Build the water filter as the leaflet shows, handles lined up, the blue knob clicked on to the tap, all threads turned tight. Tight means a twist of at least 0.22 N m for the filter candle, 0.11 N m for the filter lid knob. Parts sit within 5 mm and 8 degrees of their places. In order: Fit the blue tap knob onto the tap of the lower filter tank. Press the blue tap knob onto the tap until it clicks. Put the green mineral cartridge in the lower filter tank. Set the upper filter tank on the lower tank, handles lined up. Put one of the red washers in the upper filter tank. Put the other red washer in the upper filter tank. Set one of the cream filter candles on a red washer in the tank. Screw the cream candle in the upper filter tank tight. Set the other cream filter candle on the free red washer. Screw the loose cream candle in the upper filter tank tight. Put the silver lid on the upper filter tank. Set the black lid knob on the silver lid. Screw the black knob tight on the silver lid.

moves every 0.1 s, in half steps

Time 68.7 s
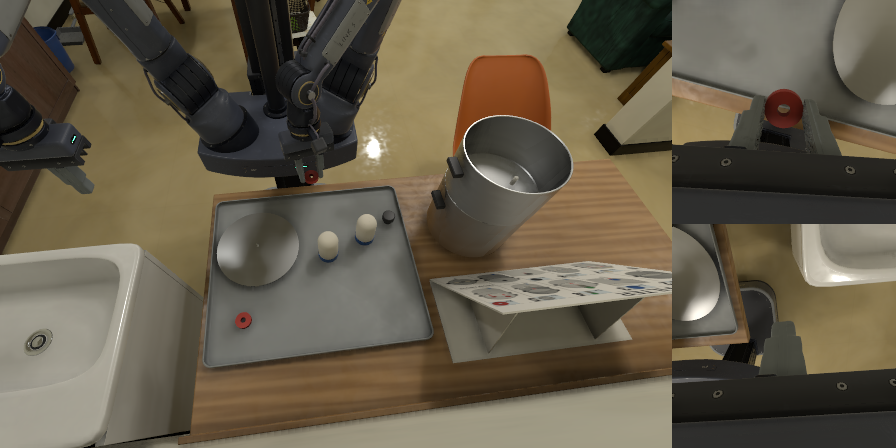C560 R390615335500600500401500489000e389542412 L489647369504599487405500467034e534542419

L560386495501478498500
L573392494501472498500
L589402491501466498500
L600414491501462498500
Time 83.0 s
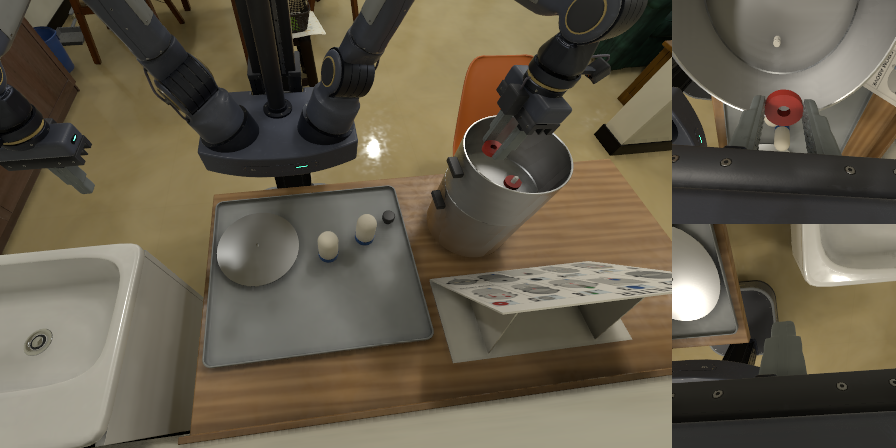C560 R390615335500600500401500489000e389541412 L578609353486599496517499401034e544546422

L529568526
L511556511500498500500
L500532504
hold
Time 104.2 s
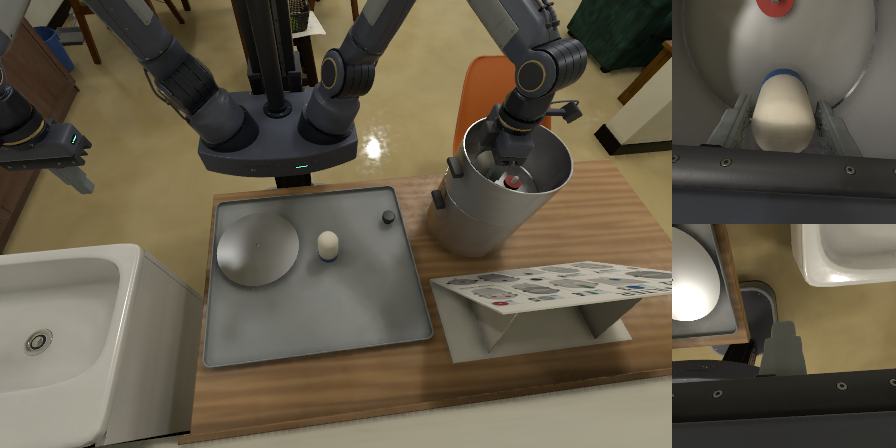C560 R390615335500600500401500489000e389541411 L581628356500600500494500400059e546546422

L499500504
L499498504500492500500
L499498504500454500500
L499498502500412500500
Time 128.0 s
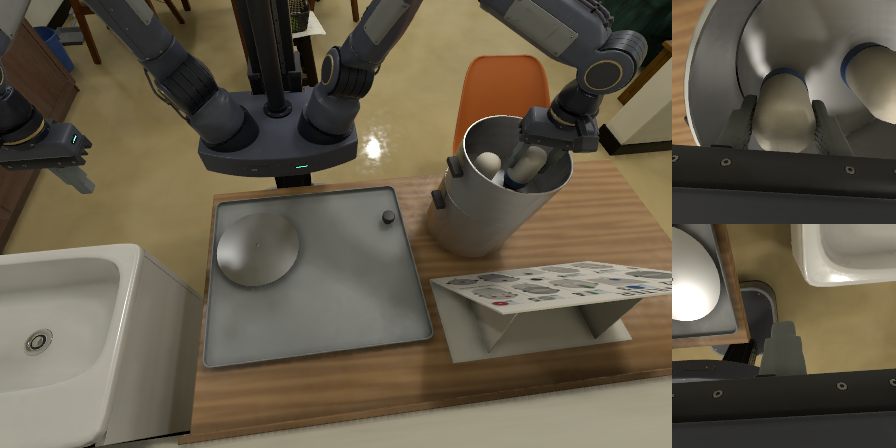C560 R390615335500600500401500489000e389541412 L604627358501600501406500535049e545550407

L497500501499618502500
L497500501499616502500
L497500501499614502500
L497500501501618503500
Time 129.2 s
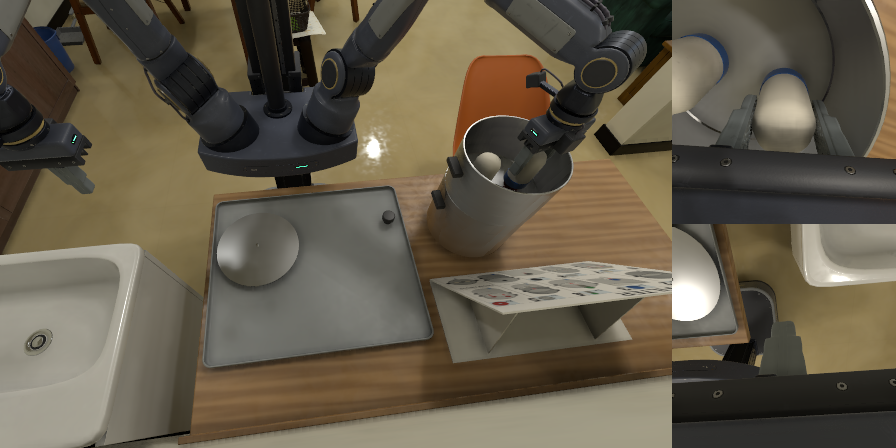C560 R390615335500600500401500489000e389541411 L604627358500600500596500527049e551551414

L499500502502618501500
L499500502502616501500
L499500502500616500500
L499500502500618500500
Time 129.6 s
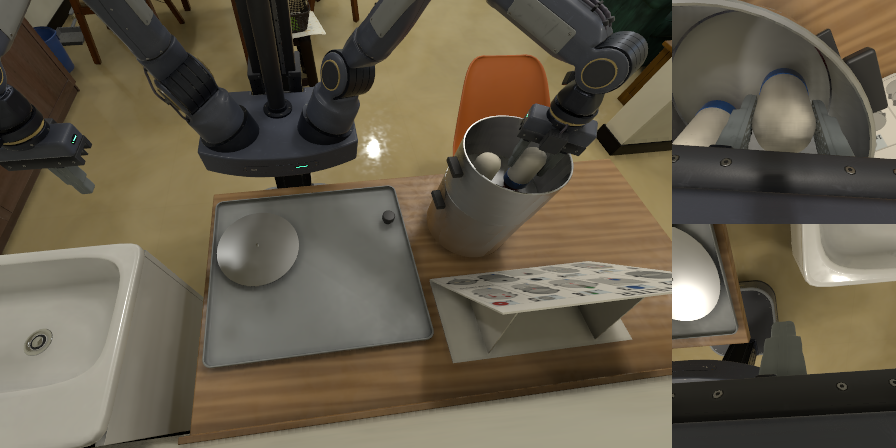C560 R390615335500600500401500489000e389541411 L604628358500600500584500446049e552551415

L499500502500618500500
L499502502502610501510
L499500502502568501500
L497500501500530500500
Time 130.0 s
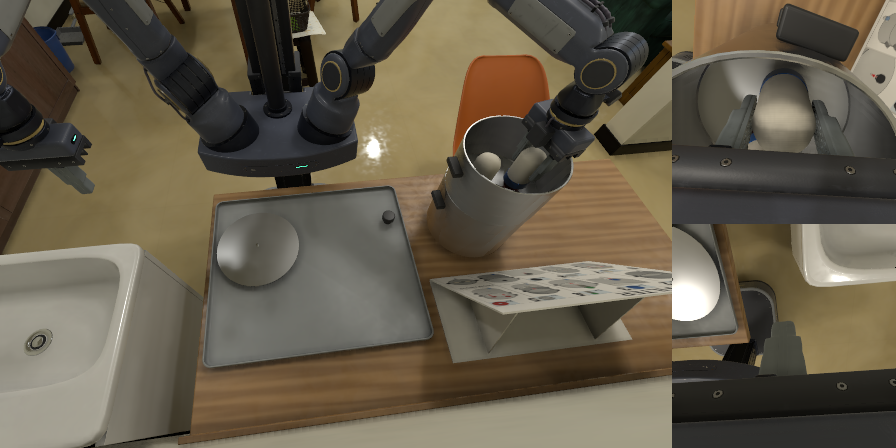C560 R390615335500600500401500489000e389541411 L604628358500600500531500405050e554552416

hold
L499498504500492500500
L500498504500452500500
L499498502500410500500
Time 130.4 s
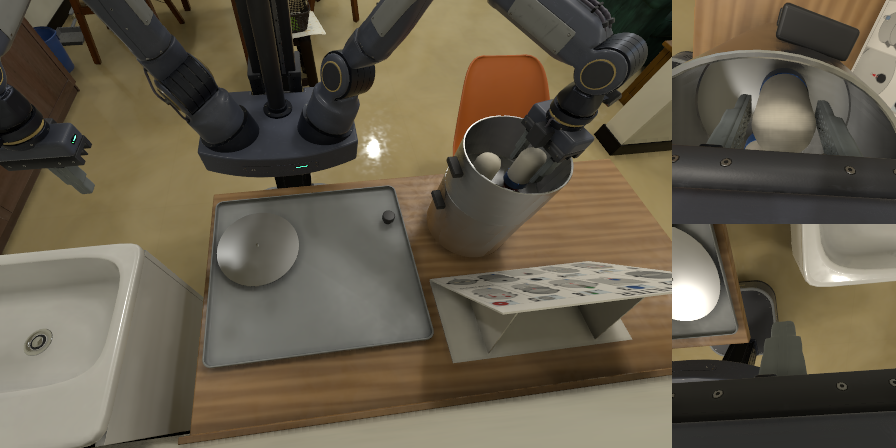C560 R390615335500600500401500489000e389541412 L604628358500600500539500408059e554552416

L499498502500390500500
L499498504500384500500
L499498504500382500500
L497498501501382498500
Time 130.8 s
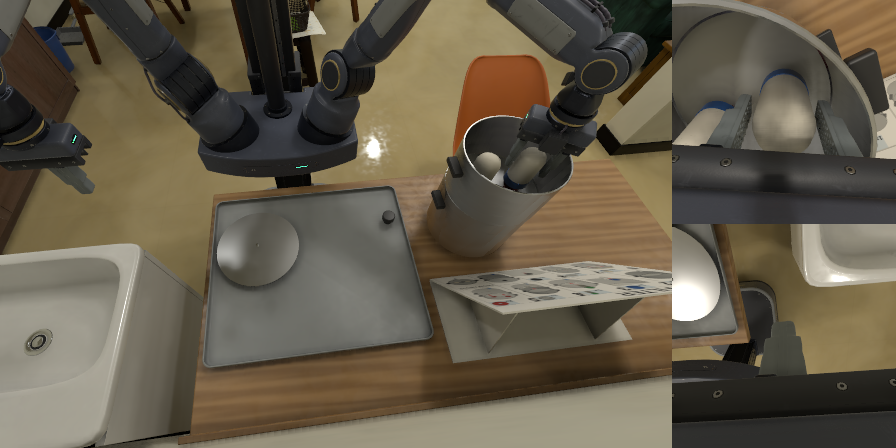C560 R390615335500600500401500489000e389541412 L604628358500600500594500465059e552551415

L497498501501386498500
L497498501500384500500
L499498502500382500500
L499498502500384500500
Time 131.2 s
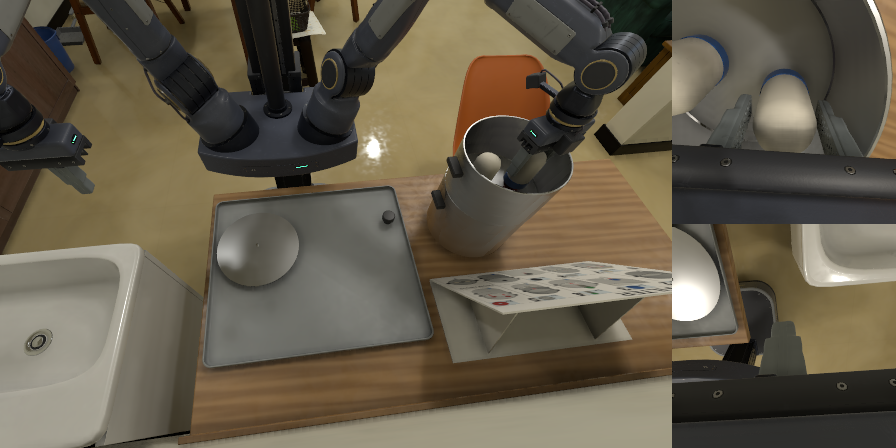C560 R390615335500600500401500489000e389541412 L604628358500600501589500545059e550551413

L499498502501382498500
L499498502501382498500
L499498502498386499500
L497498501498382499500
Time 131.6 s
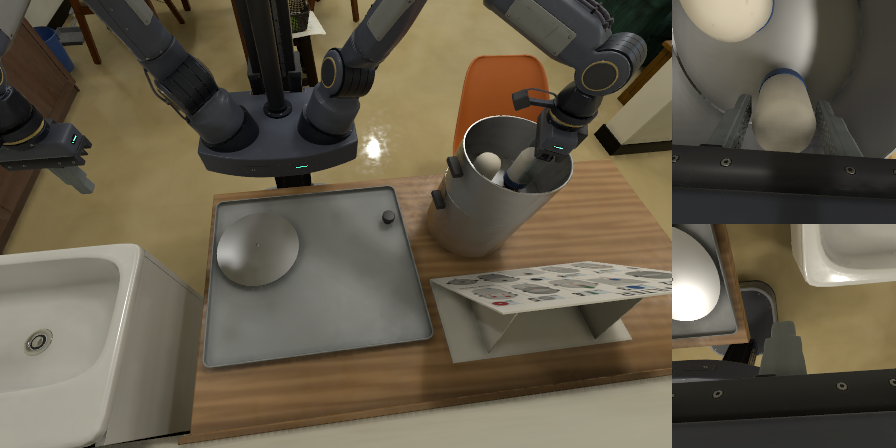C560 R390615335500600500401500489000e389541412 L604628358501600501526499596059e549550411

L497498501500382500500
L497498501500384500500
L499500502501382498500
L499500504501384498500
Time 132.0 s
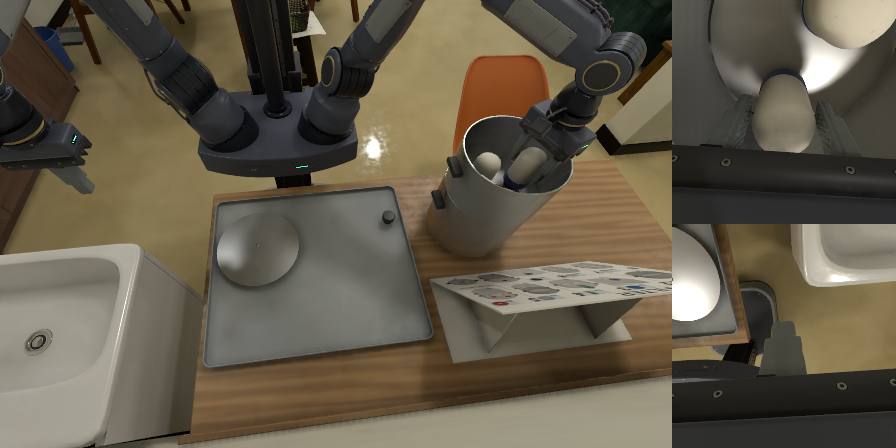C560 R390615335500600500401500489000e389541412 L604628358500600501445499583059e547550409

L499498502500384500500
L499496502498384499500
L499498502501382498500
L499500502501392498483
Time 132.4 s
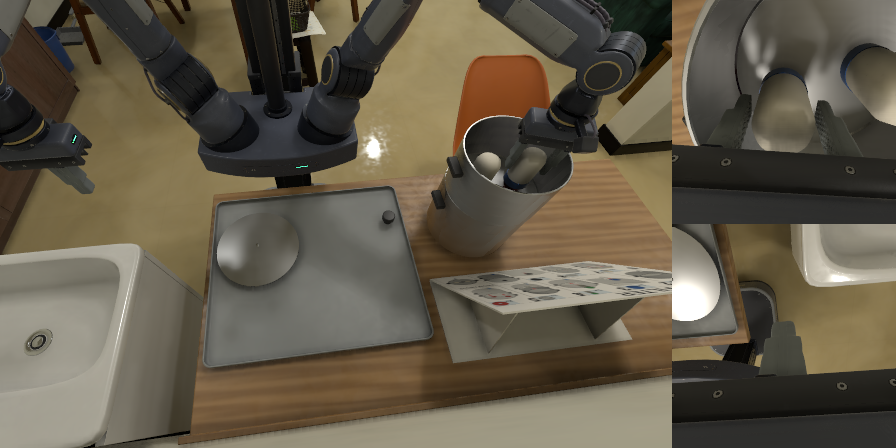C560 R390615335500600500401500489000e389541412 L604628358500600501401500514059e545550406

L499498502500432500500
L499498502500474500500
hold
hold
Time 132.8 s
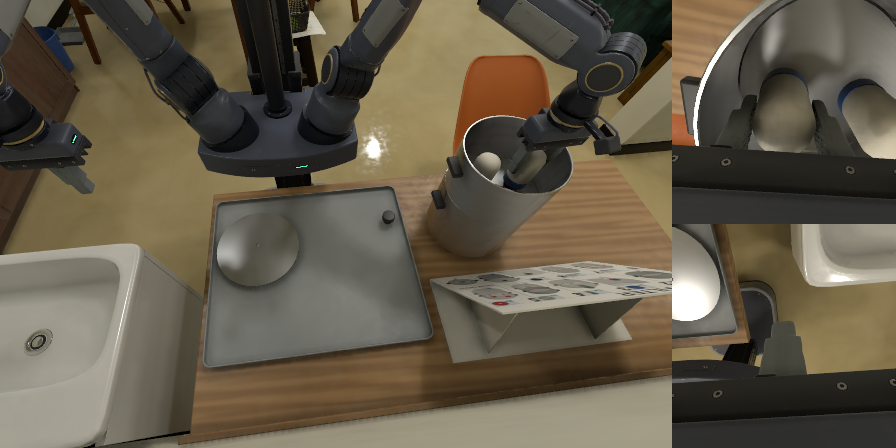C560 R390615335500600500401500489000e389541412 L604628358500600501401500484049e544550405

hold
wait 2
L499500504500546500500
L499500504500592500500
L499502504499614502500
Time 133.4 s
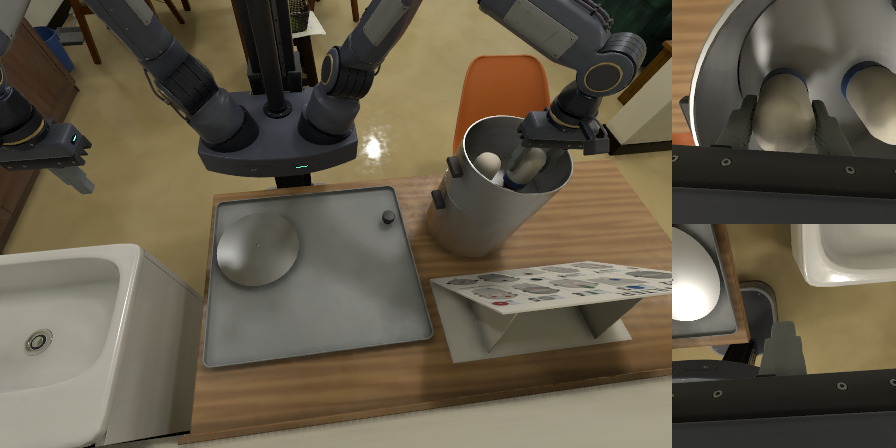C560 R390615335500600500401500489000e389541412 L604628358500600501401500515049e545550406

L497502503499616502500
L497502503499618502500
L497502501499616502500
L497502503499618502500
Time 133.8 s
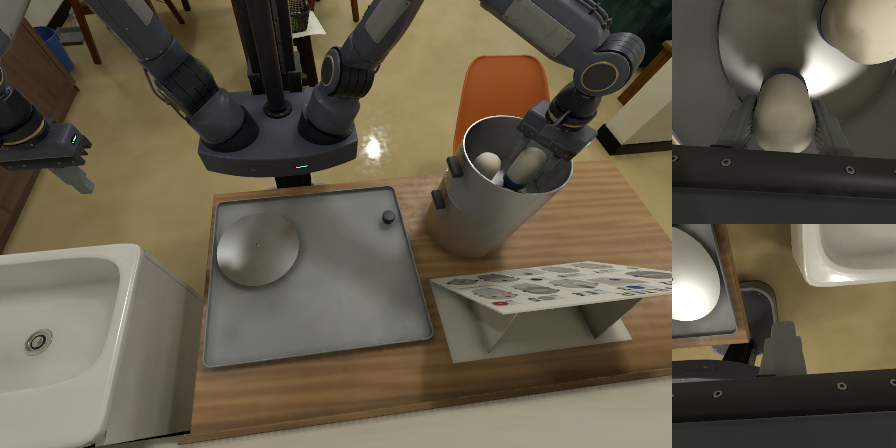C560 R390615335500600500401500489000e389541412 L604628358501600501446500584049e547550409

L497502503501614503500
L499502504501616503500
L499502504501616503500
L499502504501614503500
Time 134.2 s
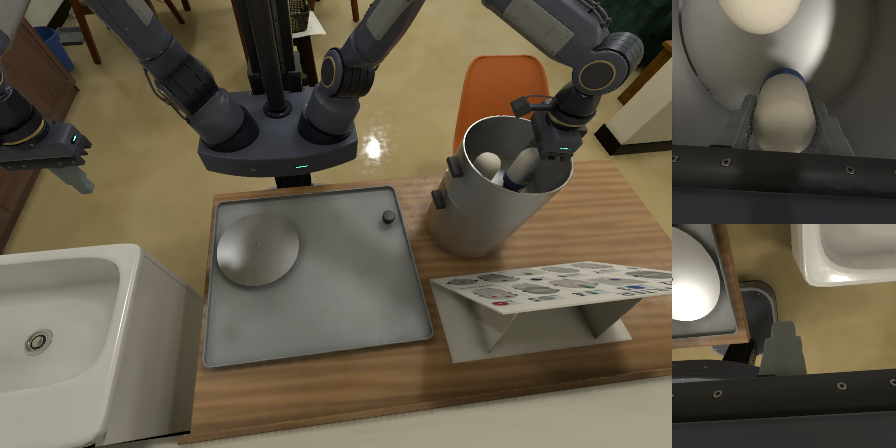C560 R390615335500600500401500489000e389541412 L604628358502600500525500597049e548550412

L497502503501618503500
L497500503503616503500
L497500503504618501500
L499500504502618501500
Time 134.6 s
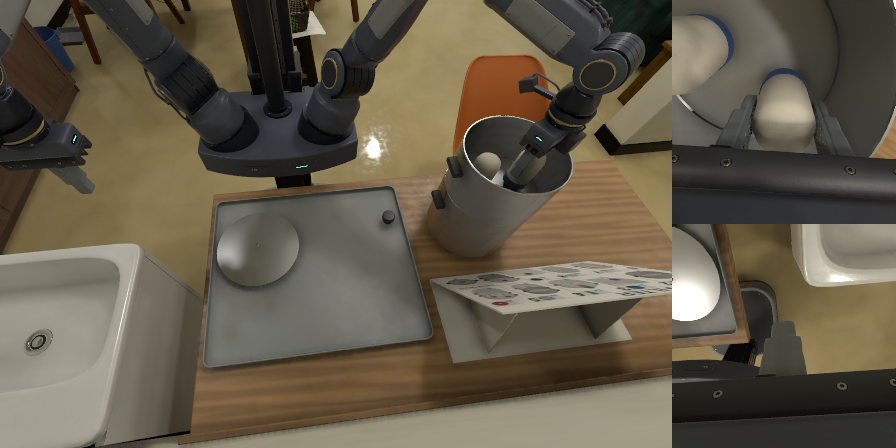C560 R390615335500600500401500489000e389541412 L604628358501600500589500546049e550550413

L499500502502618501500
L499500502502618501500
L497500501502618501500
L497500501502618501500
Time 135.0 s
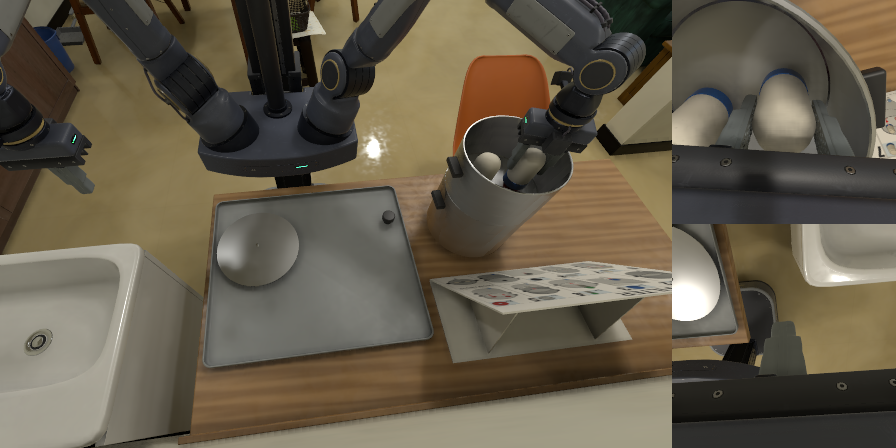C560 R390615335500600500401500489000e389541412 L604628358500600500594500465049e552551415

L497500501502618501500
L497500501502616501500
L497500501502606501510
L497500503502568501500
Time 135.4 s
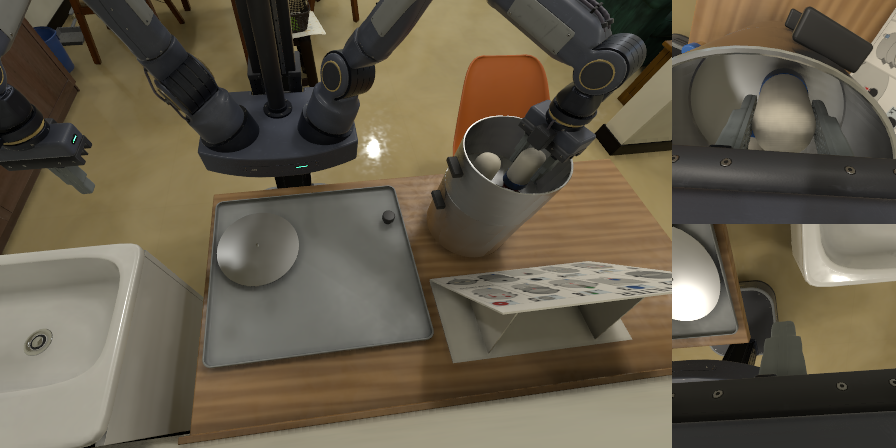C560 R390615335500600500401500489000e389541412 L604628358500600500538500407049e554552416

L497500503502528501500
hold
L499500502
hold
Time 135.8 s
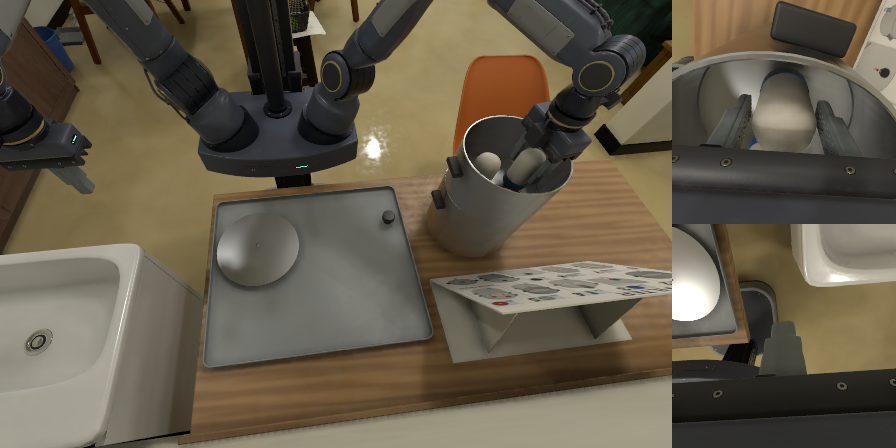C560 R390615335500600500401500489000e389541412 L604629358500600500526500403059e554552416

L499498502500492500500
L499498504500454500500
L499498504500410500500
L499498502501386498500
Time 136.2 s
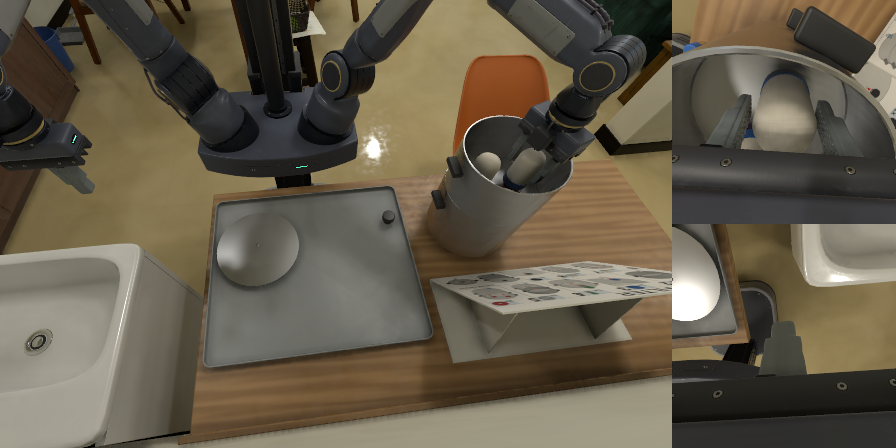C560 R390615335500600500401500489000e389541412 L604629358500600500555501417059e553552415

L499498502501384498500
L497498501501384498500
L497498501498384499500
L499498502498382499500
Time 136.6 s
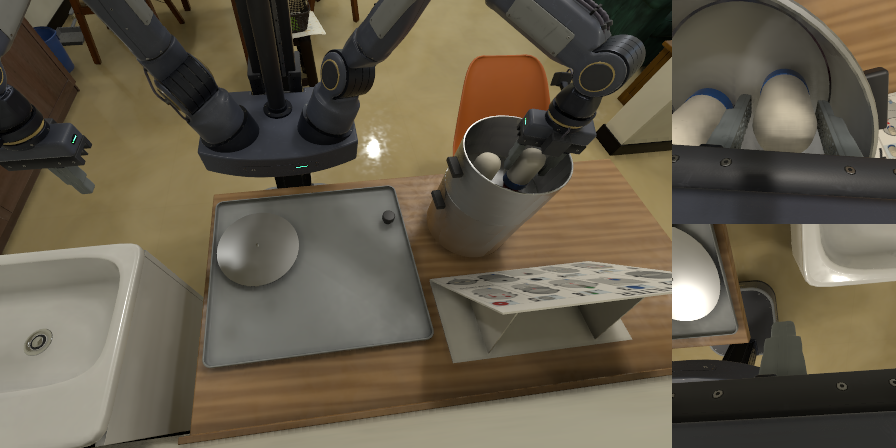C560 R390615335500600500401500489000e389541412 L604629358500600500599500485059e552551414

L499498504500384500500
L499498502500384500500
L499498502501382498500
L499498502501384498500
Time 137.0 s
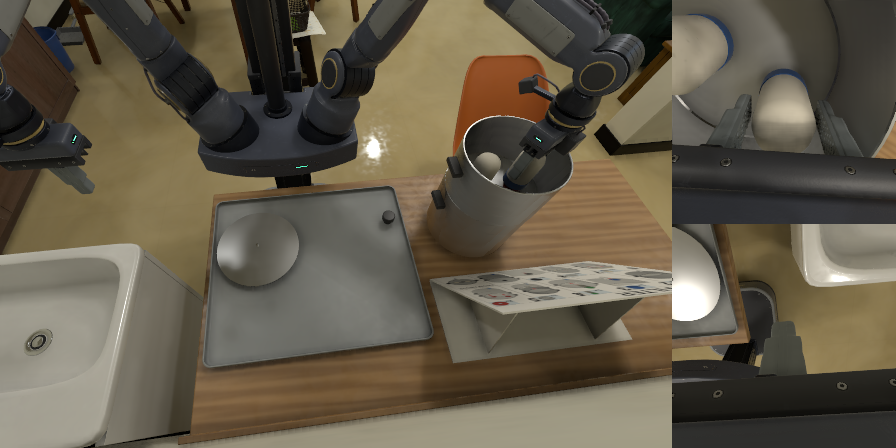C560 R390615335500600500401500489000e389541412 L604628358501600500577499564059e550550412

L497498503500386500500
L499498502500382500500
L499498502500382500500
L499498502501384498500
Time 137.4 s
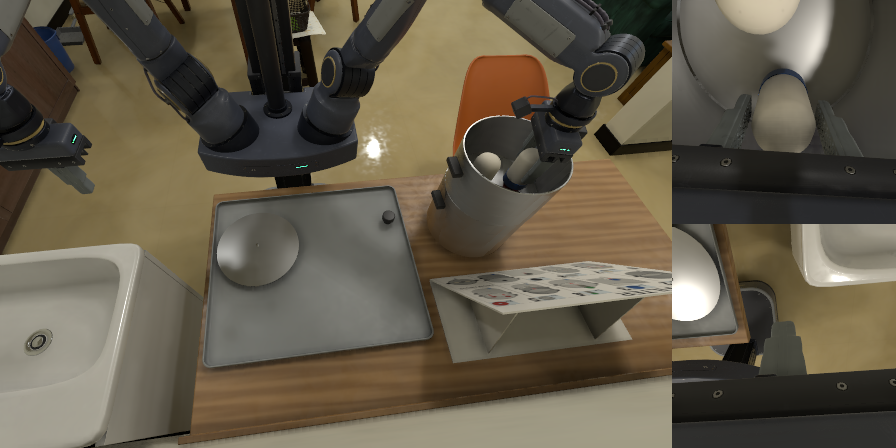C560 R390615335500600500401500489000e389541412 L604628358500600501505499600059e548550410

L497498501499382497500
L497498501498384499500
L499498502500386500500
L499498502500384500500
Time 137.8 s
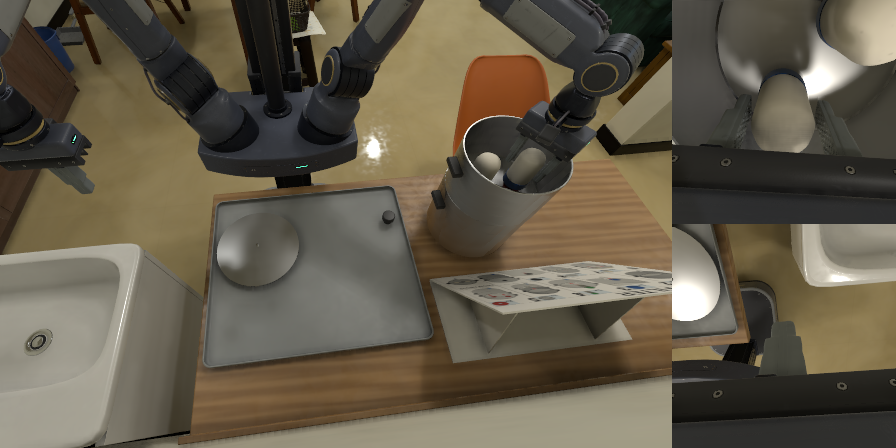C560 R390615335500600500401500489000e389541412 L604628358500600501429500571059e546550408

L499498502501382498500
L499498502501386498500
L499498502500394500483
L499498502498432499500
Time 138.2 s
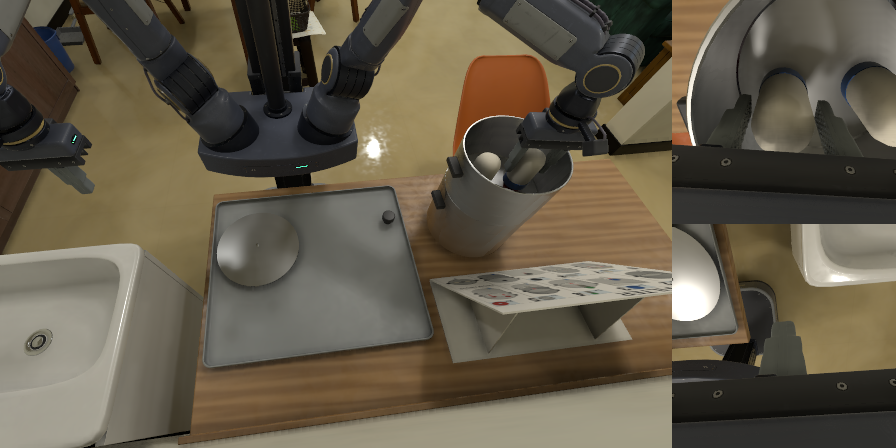C560 R390615335500600500401500489000e389541412 L604628358500600501400500496059e544550405

L499498502498472499500
hold
hold
hold
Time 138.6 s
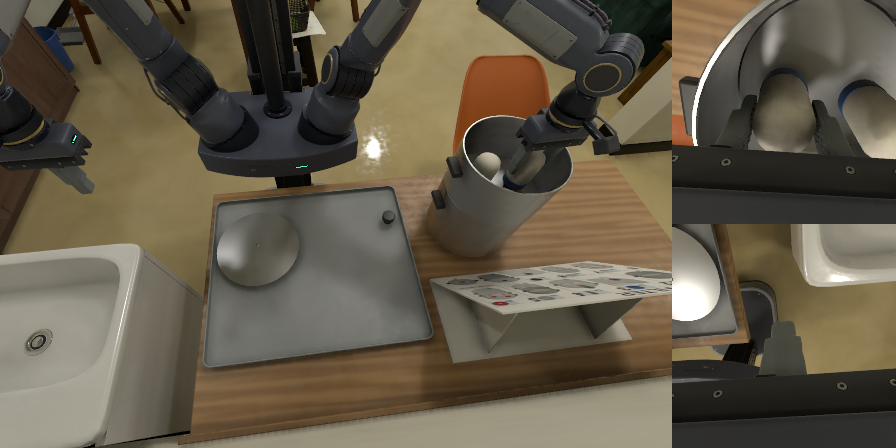C560 R390615335500600500401500489000e389541412 L604628358500600500401500484049e544550405

hold
hold
L499500504500548500500
L499502504500594500500
L499502504500614500500
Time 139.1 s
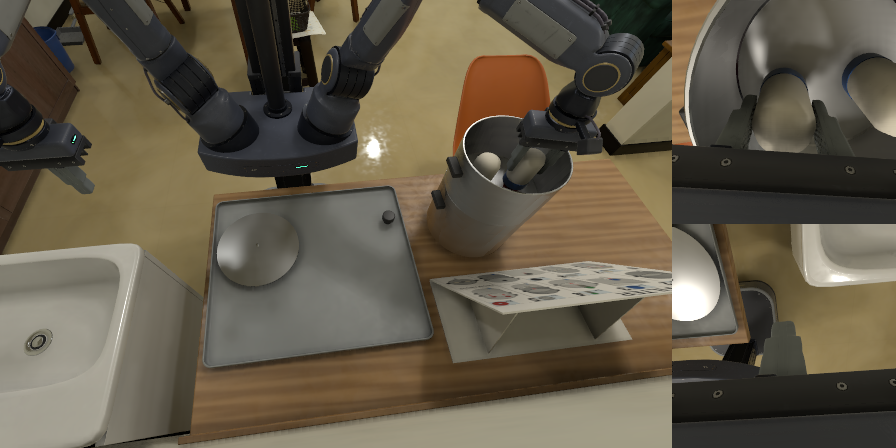C560 R390615335500600500401500489000e389541412 L604628358500600500403500526049e545550406

L497502503500618500500
L497502503502614501500
L497502503502616501500
L497502503502616501500
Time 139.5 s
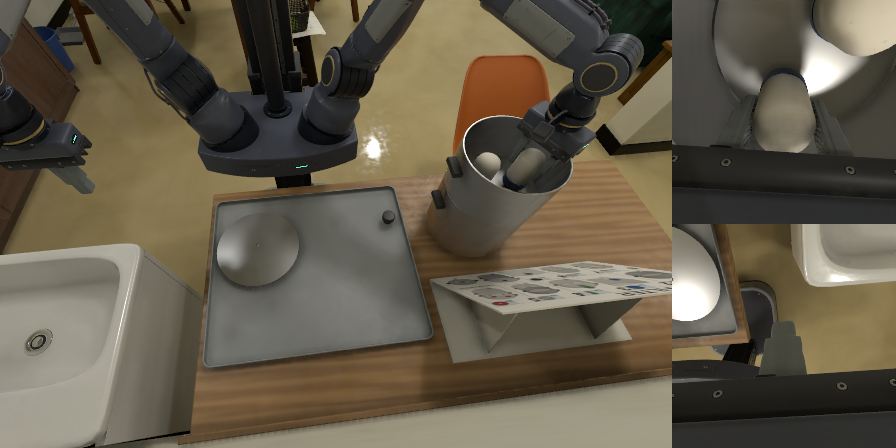C560 R390615335500600500401500489000e389541412 L604628358501600500454500589049e547550409

L497502503502616501500
L497502503502616501500
L499502504502614501500
L499502504502616501500
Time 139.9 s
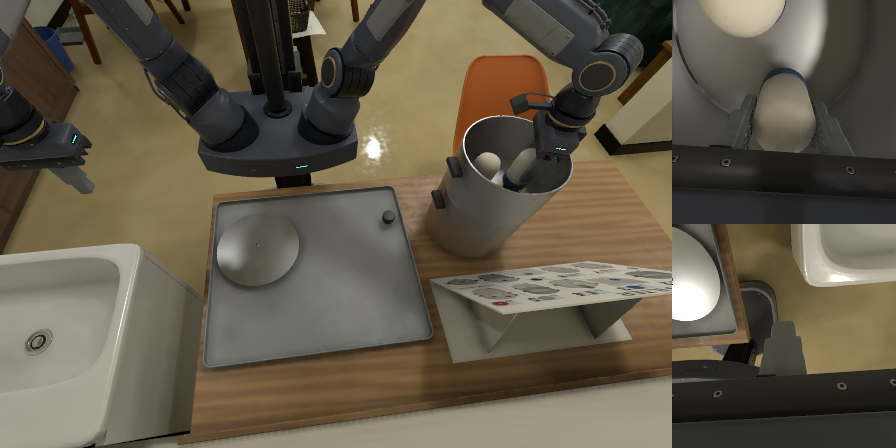C560 R390615335500600500401500489000e389541412 L604628358501600500535500594049e549550411

L499502504502618501500
L497502503502618501500
L497502503502616501500
L499502504502618501500
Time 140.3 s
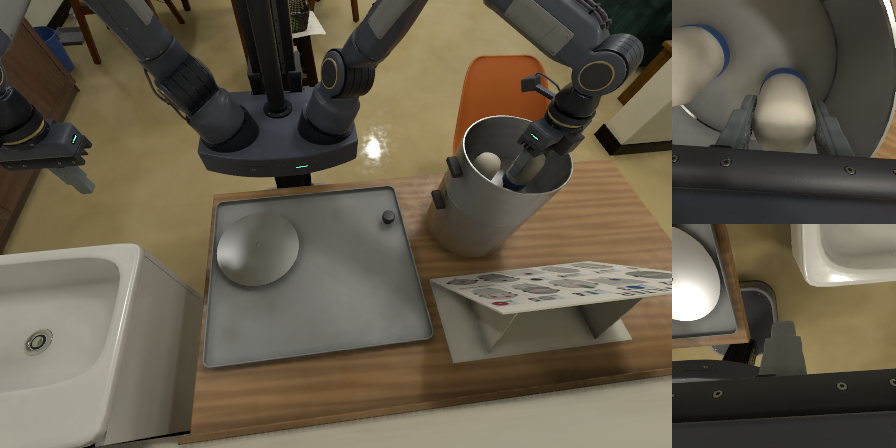C560 R390615335500600500401500489000e389541412 L604629358501600499593500536049e550550413

L499502504502618501500
L499502504502618501500
L499502504502614501500
L499502504502618501500
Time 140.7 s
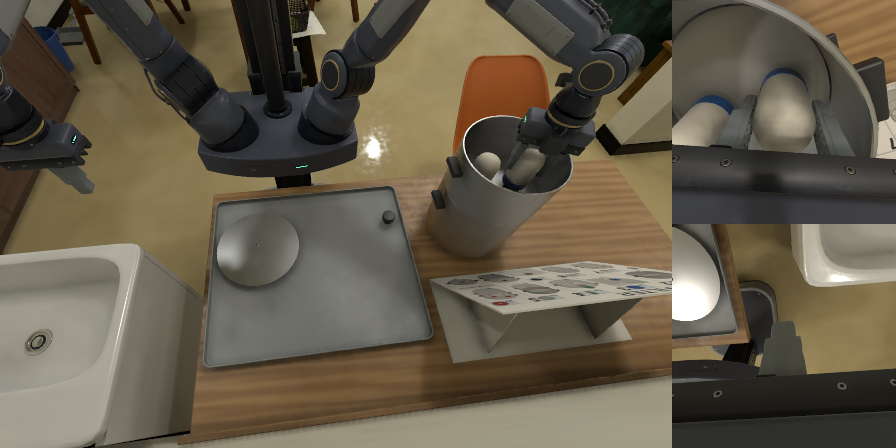C560 R390615335500600500401500489000e389541412 L604629358500600499589500454049e552551415

L499502504502616501500
L499502504502614501500
L499502504502608501510
L499502504502572501500
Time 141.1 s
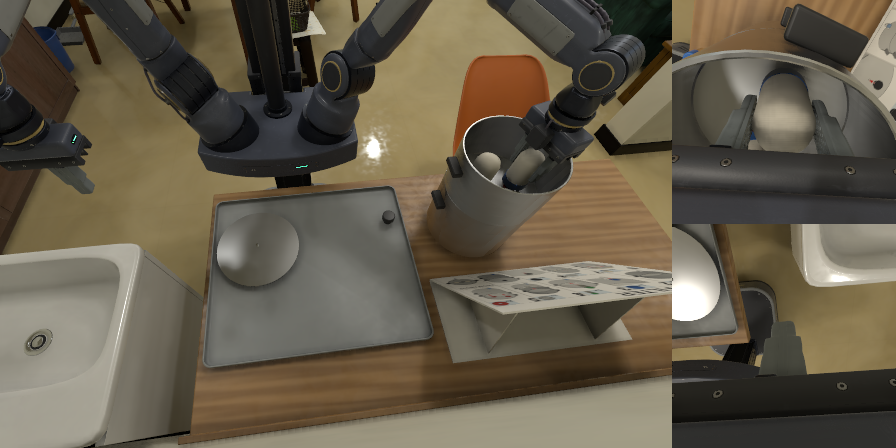C560 R390615335500600500401500489000e389541412 L604629358500600500531500405049e554552416

hold
hold
hold
hold
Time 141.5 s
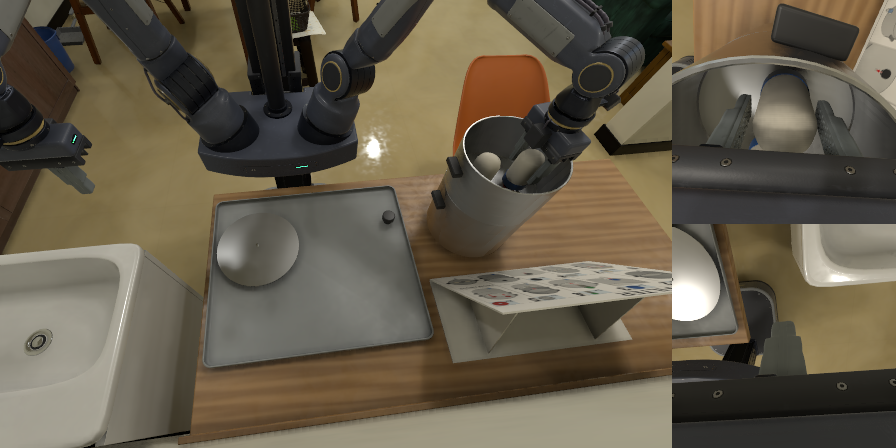C560 R390615335500600500401500489000e389541412 L604629359500600500526501404059e554552416

L499498502501492498500
L499498502501454498500
L497498501500412500500
L497498501498388499500
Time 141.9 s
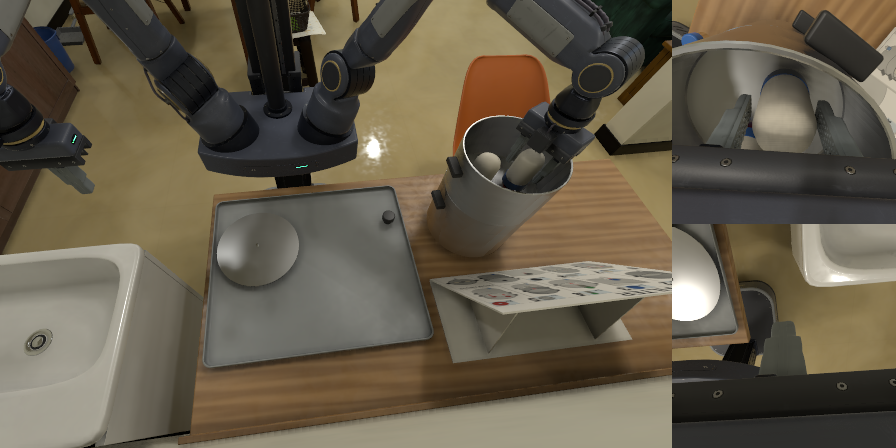C560 R390615335500600500401500489000e389541412 L604629358500600501564501423059e553552415

L499498502499384497500
L499496502500384500500
L497498501500382500500
L499498504500382500500
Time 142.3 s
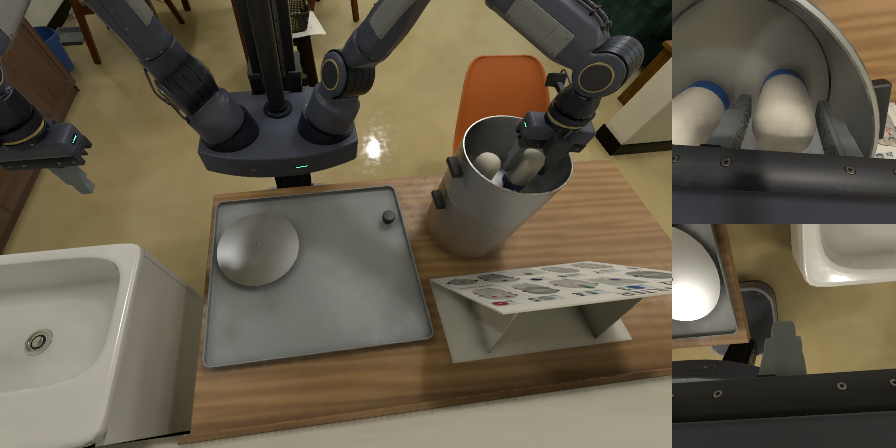C560 R390615335500600500401500489000e389541412 L604629358500600500600500495059e552551414

L497498503500384500500
L499498502500384500500
L499500502501382498500
L499498502501384498500
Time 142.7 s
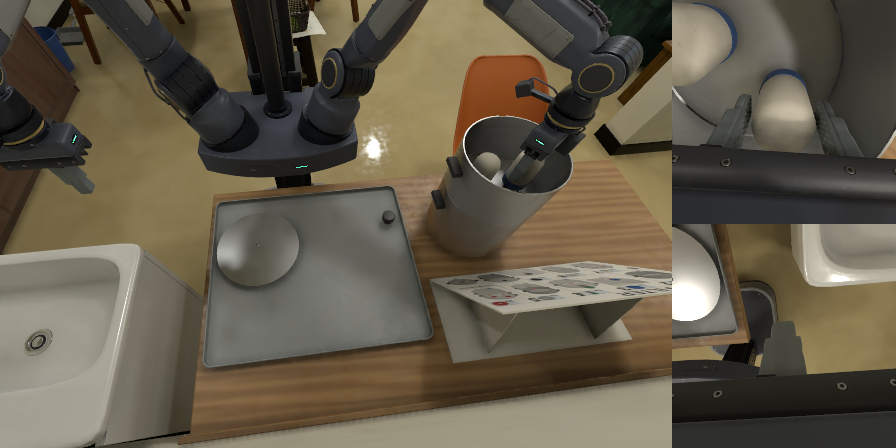C560 R390615335500600500401500489000e389541412 L604629358501600501570499571059e550551412

L497498503500386500500
L499498502500382500500
L499498502500382500500
L499498502501386498500
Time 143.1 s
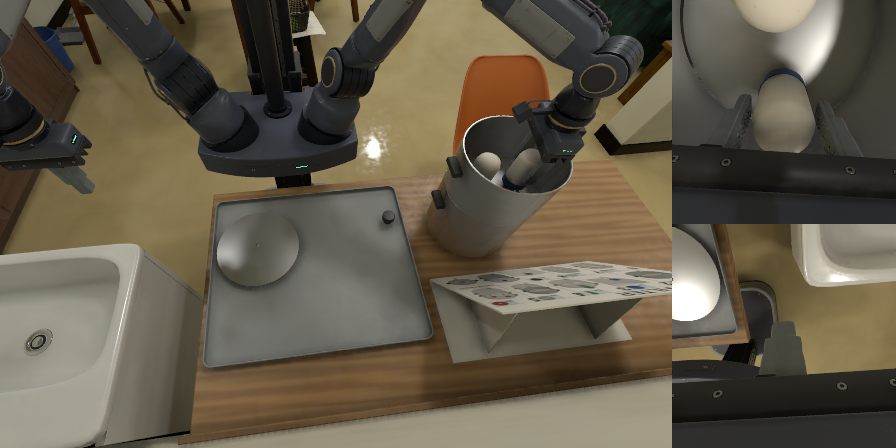C560 R390615335500600500401500489000e389541412 L604629358500600501494499600059e548550410

L497498501501384498500
L497498501499384497500
L499498502498382499500e496500494
L499498502498384499500
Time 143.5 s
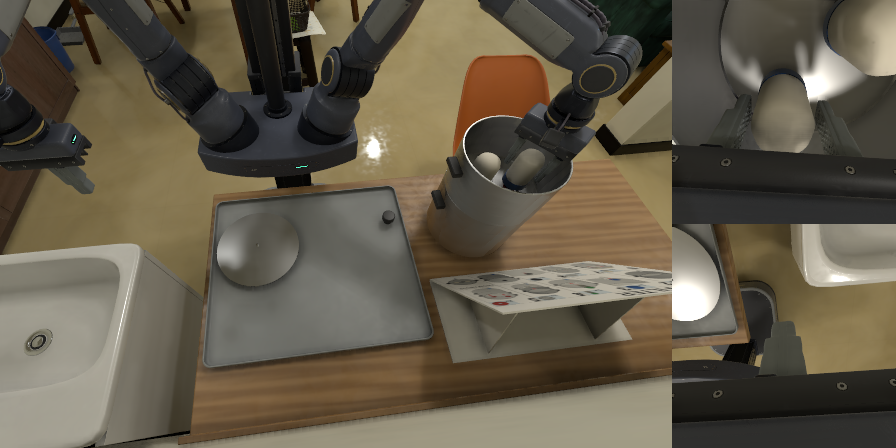C560 R390615335500600500401500489000e389541412 L604629358500600501422500563059e546550408

L499498502500382500500
L497498501500382500500
L499498502500390500483
L499498502501432498500
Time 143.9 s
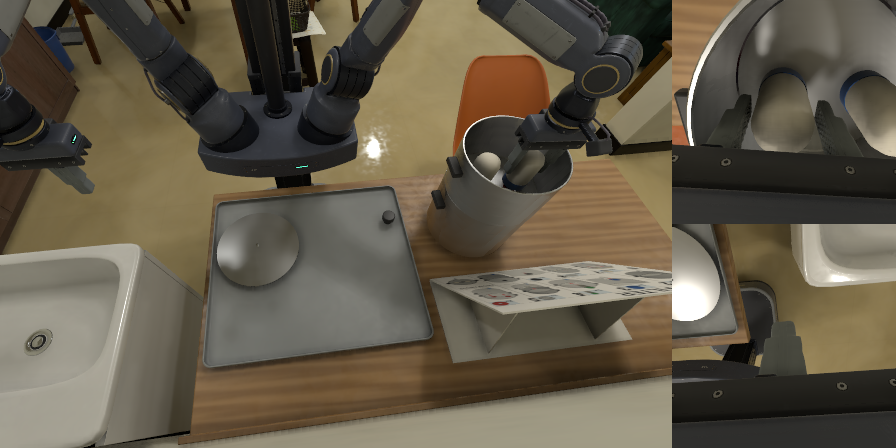C560 R390615335500600500401500489000e389541412 L604629358500600501401500489058e545550406

L499498502501474498500
hold
hold
hold
L499500504500548500500
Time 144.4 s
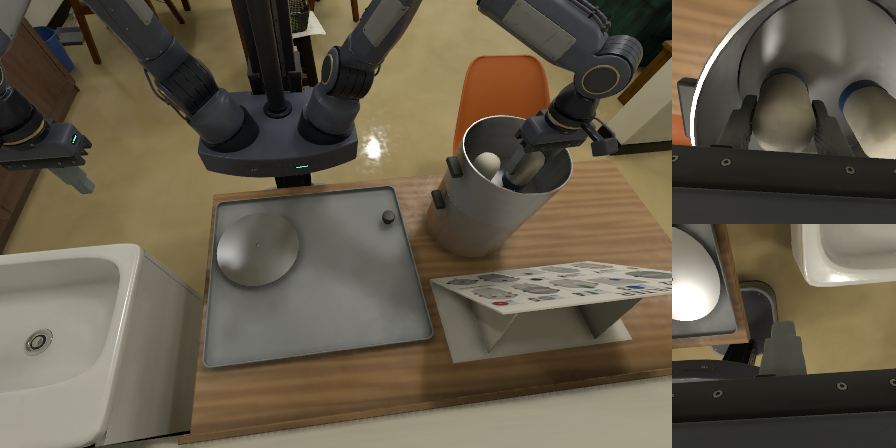C560 R390615335500600500401500489000e389541412 L604629358500600501401500484049e544550405

L499502504500594500500
L499502504499614502500
L499504504499616502500
L497504503499618502500
